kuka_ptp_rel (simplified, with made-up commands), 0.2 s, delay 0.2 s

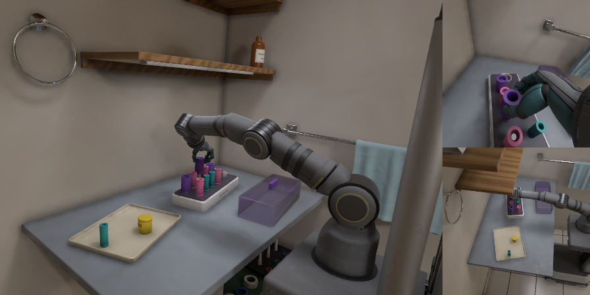R joints -10 60 -27 42 -22 72 128, 664 -139 149, 46 -20 -86, -42 -91 -2, 30, tips 13 17 104, 17 60 105, 3 59 105. Torso joints 532. Base. Camera -79 692 466, 60 -77 -23, -78 -62 6

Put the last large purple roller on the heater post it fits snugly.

PTP_REL {A1 -0.07, A2 1.23, A3 -0.03, A4 0.34, A5 0.06, A6 -1.12, A7 1.01}
GRIP(15.1)
SET_thumb({thumb_x -1.0, thumb_y -2.9, thumb_z 1.1})
SET_index({index_x -0.4, index_y 1.4, index_z 1.0})
SET_middle({middle_x 0.7, middle_y 1.6, middle_z 0.2})
